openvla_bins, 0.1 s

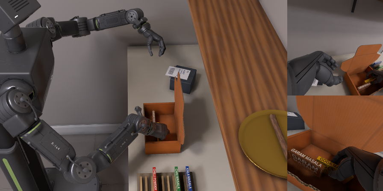R 68 165 1497, 0 40 92, 100 -3 2, 20, tips 12 23 105, 20 56 105, 6 56 106, -8 35 49, -18 34 44. L 56 -191 1548, -1 100 -2, -100 -1 -6, 26, tips 13 -20 105, 18 -59 105, 3 -58 105, -10 -59 102, -23 -61 92. Base. Camera 1230, -1 -71 -71

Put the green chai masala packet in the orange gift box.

128 128 128 128 128 128 70 128 128 128 128 128 128 128 128 128 128 128 128 128 128 128 128 128 128 128 128 128 82 128 128 128 128 128 128 128 128 128 128 128 128 128 128 128 128 128 128
